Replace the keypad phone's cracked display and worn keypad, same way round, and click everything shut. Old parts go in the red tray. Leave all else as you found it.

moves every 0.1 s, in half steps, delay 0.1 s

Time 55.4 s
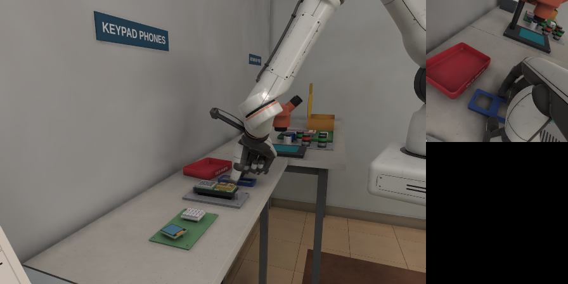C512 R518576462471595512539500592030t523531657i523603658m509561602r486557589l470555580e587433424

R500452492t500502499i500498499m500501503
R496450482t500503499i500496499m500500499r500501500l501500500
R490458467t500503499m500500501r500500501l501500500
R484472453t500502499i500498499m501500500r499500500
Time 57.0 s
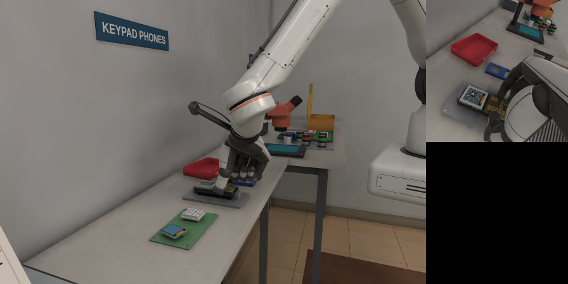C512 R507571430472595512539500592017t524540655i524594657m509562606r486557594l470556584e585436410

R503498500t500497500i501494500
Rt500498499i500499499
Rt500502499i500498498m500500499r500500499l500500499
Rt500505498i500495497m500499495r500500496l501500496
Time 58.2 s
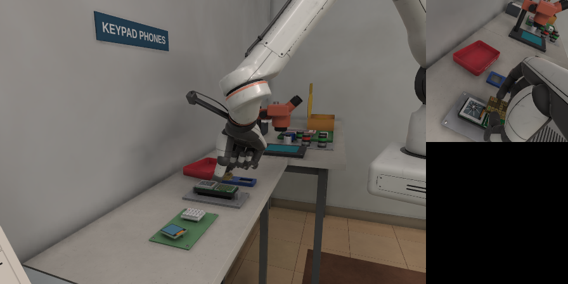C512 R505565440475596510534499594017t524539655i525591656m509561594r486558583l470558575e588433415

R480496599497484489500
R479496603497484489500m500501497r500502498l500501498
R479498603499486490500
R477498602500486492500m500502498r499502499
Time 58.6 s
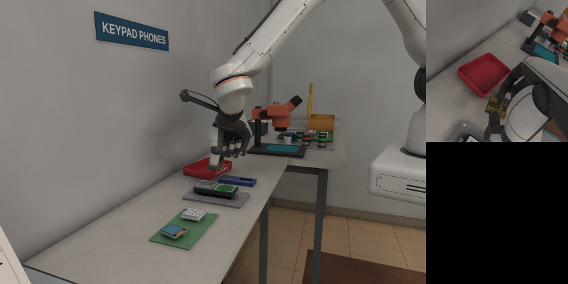C512 R501565461483598504522500598017t524539655i525591657m509562590r486559580l469559573e586433426

R479498600501484490500
R480498596500484492500
R483502585500488492500
R487508569500490494500
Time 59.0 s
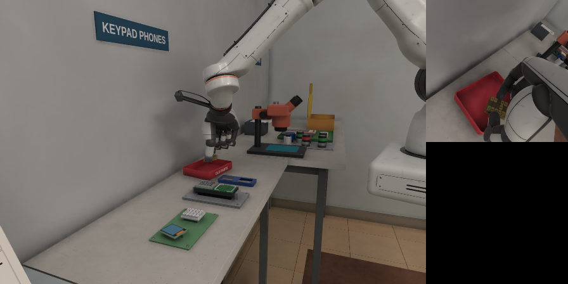C512 R496565482491600500511501599018t524539655i525591657m509563589r485560580l469559573e583437435

R490512547501492496500
R496516530501496499500
R499510513
R501502504501500501500
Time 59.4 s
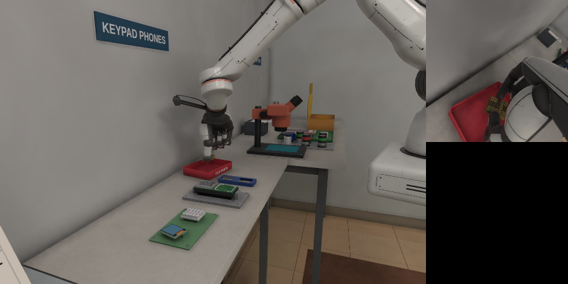C512 R495568489493600500507501600018t524539655i525591657m509563589r485560580l469559573e580439439

R501496499
hold
hold
hold
R499508496
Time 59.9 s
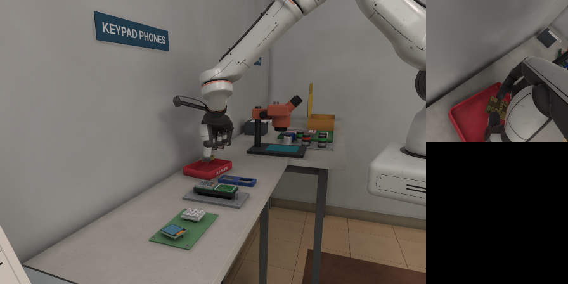C512 R495568489493600500507500600018t524539655i525591657m509563589r485560580l469559573e580439439

R497520492
R497528494500502500500
R501528499
R503526500
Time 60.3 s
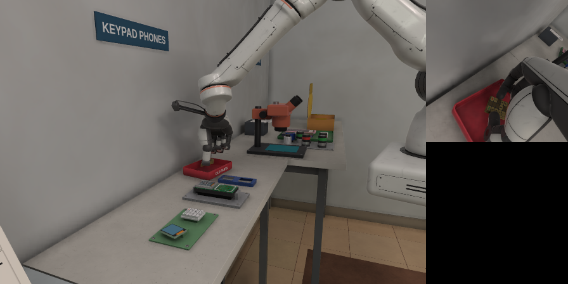C512 R494573488493600500508500600018t524539655i525591657m509563589r485560580l469559573e577443439

R503522500t501506498i501495498
R503514500t500502499i500498499
R503506500t500499500i500501500
Rt500498500
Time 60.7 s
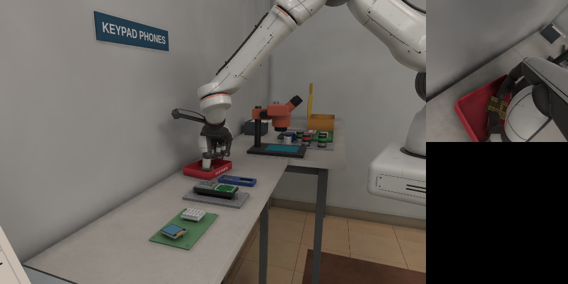C512 R494577488493600500508500600018t524538655i524591656m509563589r485560580l469559573e576444439

Rt500497500i500502500
R501498501t499497500i499505500m500499504r500499502l500499502
Rt500499500m500498509r500498506l500500504
Rm499499512r500499505l500498505
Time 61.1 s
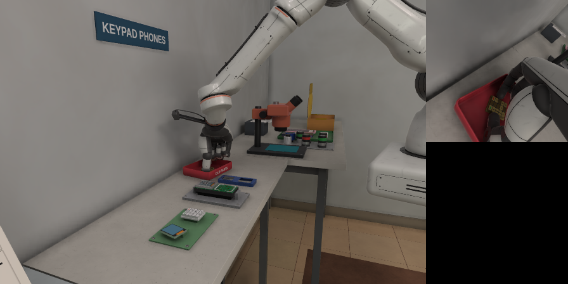C512 R494578488493600500508500600022t523535655i524595656m509563591r486559581l469559574e575444439

R503496500r501496505l501497508
R503480500m500500505r501497505l502497505
R503464500m500500503r500498504l502498504
R503452497m500500503r500500503l501500503
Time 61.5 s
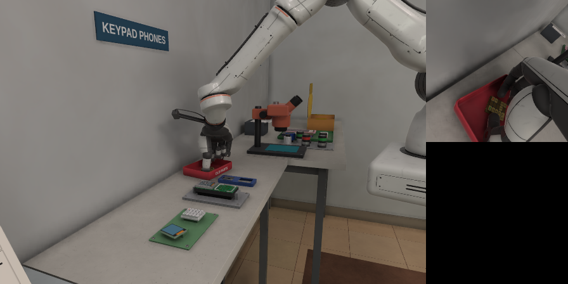C512 R494575488493600500508500600022t524536655i524597656m509562602r487556589l470556581e577442439

R503450489501502501500t500498500i500503500r500500502
R503458475501504504500m500500502r500501502
R503472458500506506500r500501502l500500501
R504484439501510507500t500499500
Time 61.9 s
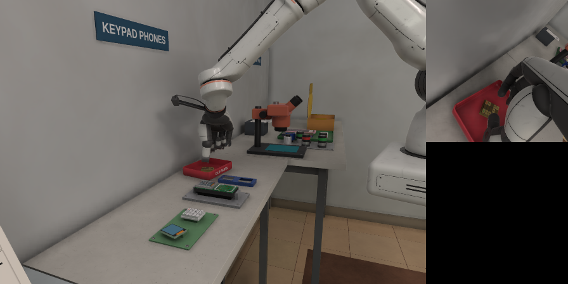C512 R494566484491600501510500600025t524534655i524599657m509562605r486556592l470556584e582438435

R506492424501514510500r499501502
R506496407503516511500
R507500397501518513500
R506500395503518514500
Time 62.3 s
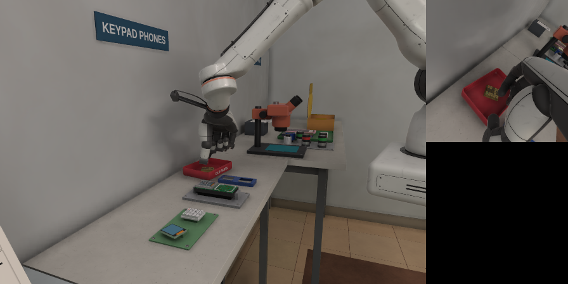C512 R494565466483598505521499598026t524533655i524599657m509562605r486557594l470556585e582436426

R507500397503518514500
R507502402501516513500
R506504412500514511500
R504510431500510508500
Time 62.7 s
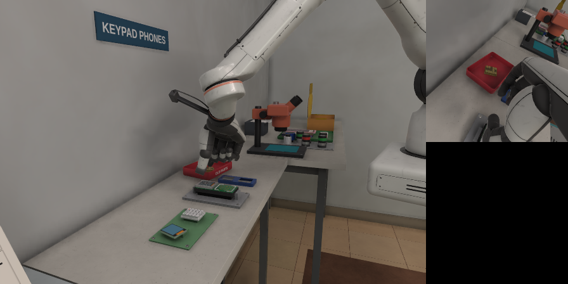C512 R495565444473596511534499594026t524533655i524599657m509562605r486557594l469556585e582437416

R503516449499508504500
R501522473497504503500
R501524493t500504500i500497500
R503516500t501510500i501491500
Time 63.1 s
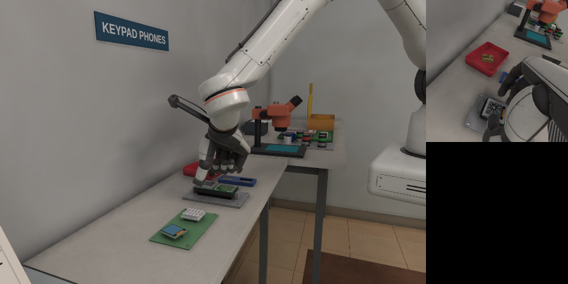C512 R495569435470595513539500592026t524534655i524599657m509562605r486557594l469556585e580440412

R501506501
Rt500503499i500498499m500500499r500500499l501500499
R501502501t501508496i501495496m500500496r500500496l501500496
Rt501514494i502489494m500499495
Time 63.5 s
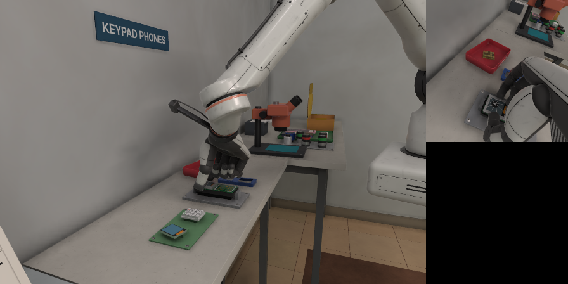C512 R495570435470595512538500592019t524538655i524594657m509562605r486557593l470556584e579441412

Ri502488495m500500495r500500496l501501496
Rt501516495i502486495m500500495r500500496l501501496
R503500503m500500496r500501496
Rm500500496r500501496l500501497
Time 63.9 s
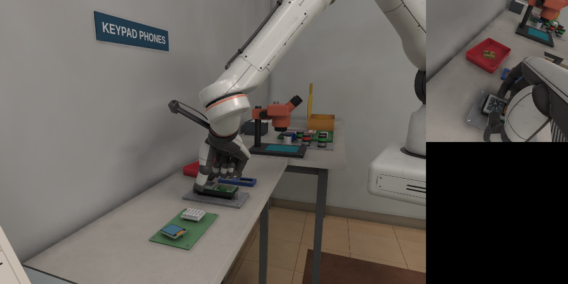C512 R495570435470595512538501592019t524539655i524594656m509562598r486557587l470557579e579440412

R503496503m500500496r500501496l500501497
R503494503m500500496r500501496l500501497
R503490503i503486494m500500496r500501496l500501497
R503488503
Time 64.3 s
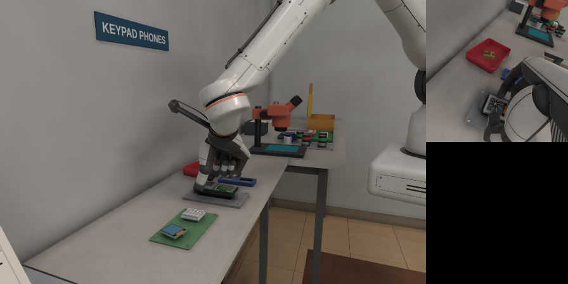C512 R495570435470595512538500592018t524538655i524594657m509562593r486558582l469558575e580440412

R501490501m500501497r499502498l500501498
R500492500
R501492499m500502498r499502499
R503492500
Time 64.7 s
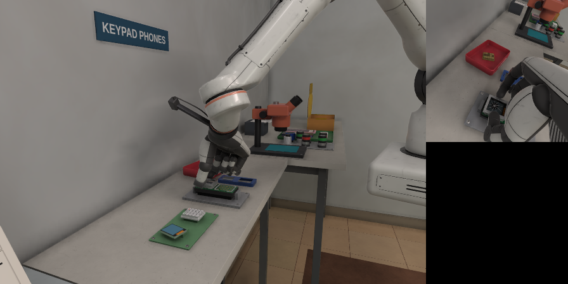C512 R495568435470595512538500592019t524539655i525594657m509563589r485560580l469559573e580439412

R503490500
R501490501
R501488501
R501486501
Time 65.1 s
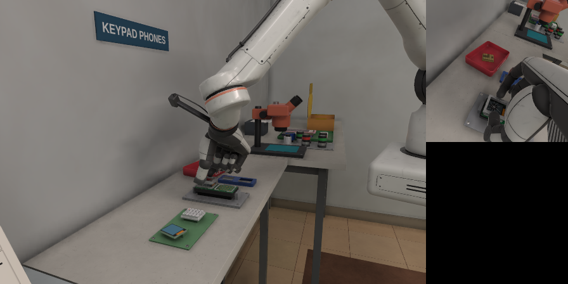C512 R495567435470595512538500592019t524539655i525594657m509564589r485560580l469559572e581438412

R503490500
hold
hold
hold
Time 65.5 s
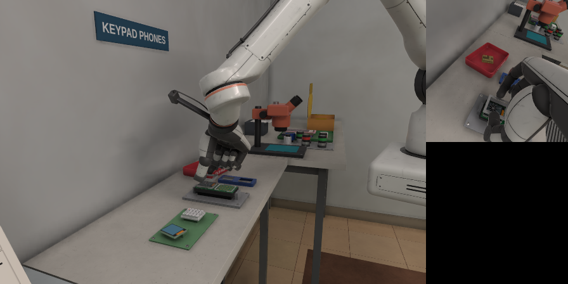C512 R495565435470595512538500592019t524539655i525594657m509564589r485560580l469559572e582438413

R487494493
R472492486
R449494475
R432498466
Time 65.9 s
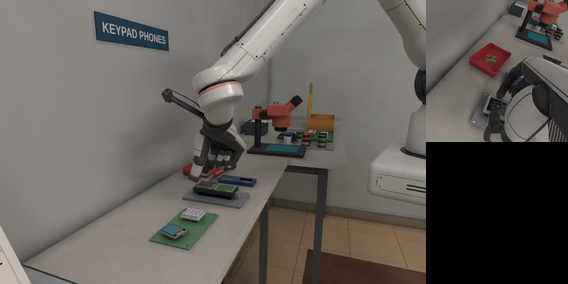C512 R489564432470595512538500592019t524539655i525594657m509564589r485560580l469559572e578441411

R418500460
R415500460501500501500
R419498462
R431498465
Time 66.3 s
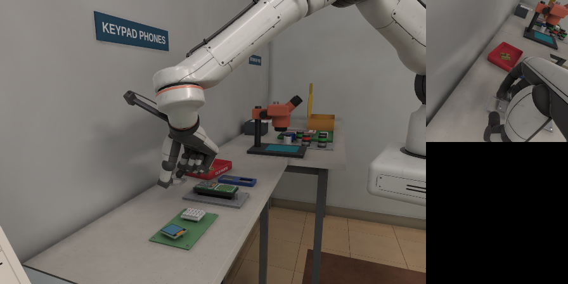C512 R470565423471595513539499592019t524539655i525594657m509564589r485560580l469559572e568456406

R443500472
R452504477t502516493r500501499
R463516483
R470530487
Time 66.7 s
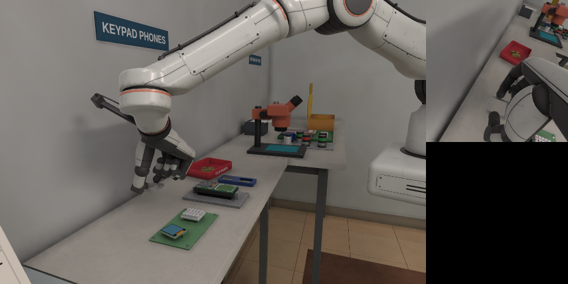C512 R459566417471595513539499592019t524539655i525594657m509564589r485561579l469559572e562469404

R480542492
R489544494
R497536497
R501526499t501512495i501489495
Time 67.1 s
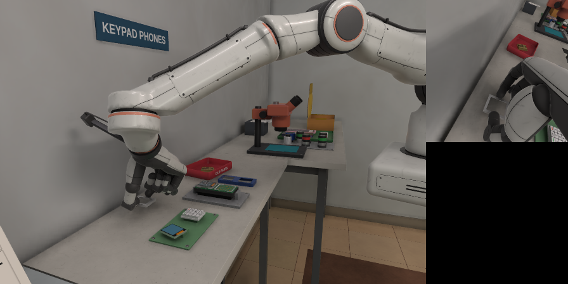C512 R456576416471595513539500592019t524539655i525594657m509564589r486561579l469559572e558478402

R503514500t500504499i500496499
R503508500t500499500i500501500
Rt500498500
Rt500497500i500502500
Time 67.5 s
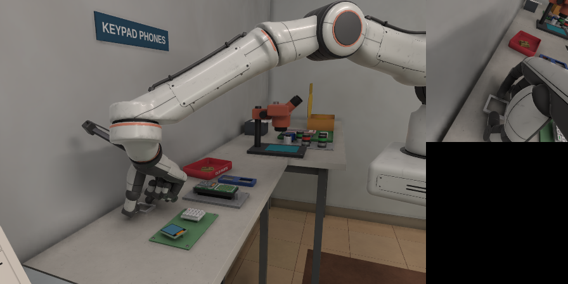C512 R456578416470595513538500592020t524538655i525595656m509564589r486561579l469559572e558479402

Rt500497500i500503500
Rt499496500i499505500
Rm500499504r500499502l500499502
Rm500498509r501495505l500499505
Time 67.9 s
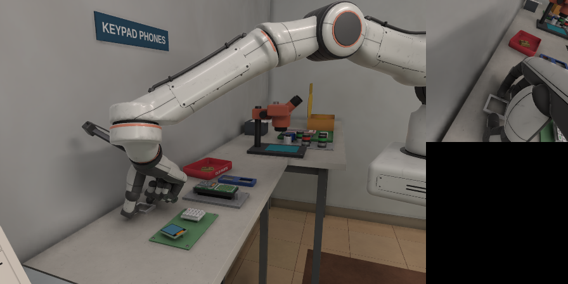C512 R456579416470595512538500592027t524534655i524600657m509563589r486560580l469559573e558479402

Rm500497511r500497508l501497506
Rm500499510r500499505l501498508
R503490500m500500507r500500503
R503476500m500501505r500501505
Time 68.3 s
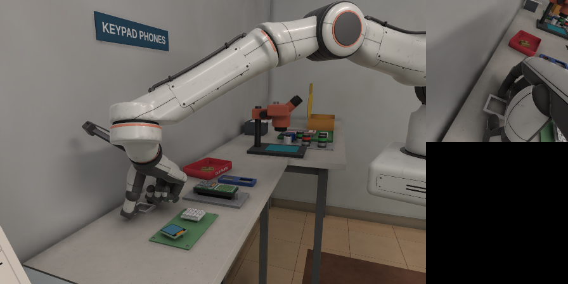C512 R456578416470595512538500592027t524533655i524600657m509561602r486557587l469556581e558479402

R506460503t500503500i499499500r500500507l501499503
R510450504t500505499i500497499m500501500r500500504l501499501
R517450508t500503500i500498500m500500501r500500503l501499502
R528458511t500502499i500498499r500500501
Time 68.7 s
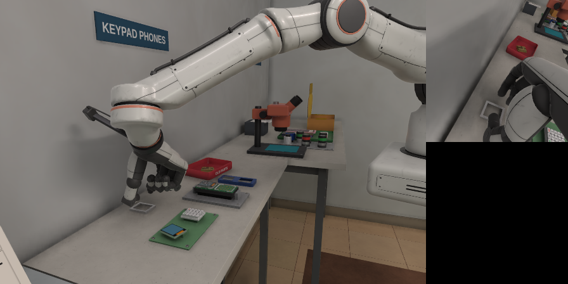C512 R457569417470595512538500592022t524537655i524598656m509562605r486557593l470555584e561471403

R538468518t500503499i500497499m500500498r500500498l501501498
R548480523t500499500i500499500m500501500r499500500l500501500
R561492530t500501500i500497500m500500499r500500499l500500499
R575496535t500499501i500500501m500500502r500500502l500500502
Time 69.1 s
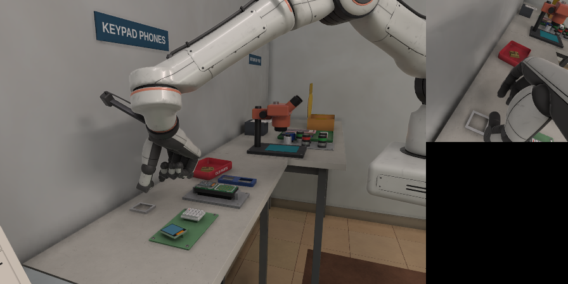C512 R467565422470594512538500592021t524537654i524596656m509562604r486557593l470556584e567457406

R582496540
R585496540r500500501
R582500537500502497500
R572504532
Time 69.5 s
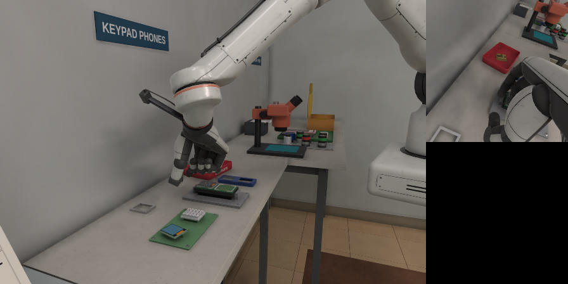C512 R485565430469594512538501592021t524537655i524596657m509562606r486557594l470556585e577443410

R557508528
R544512521
R530518513
R513520504
